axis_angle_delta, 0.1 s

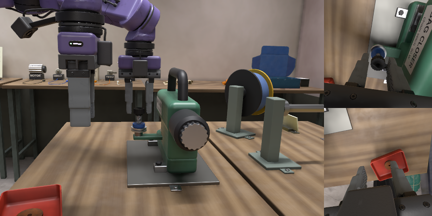R 379 -236 165, 0 0 -100, -37 -93 0, 48. L 549 -79 134, 0 0 -100, 93 -37 0, 36. Base. Camera 273 -668 262, 49 85 -19, 87 -49 3

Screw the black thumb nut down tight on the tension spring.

right position: 0.0 0.0 0.0
left position: 0.0 0.0 0.1; rotation: 0.00 0.01 1.00 41.0
base: 0.0 0.0 0.0
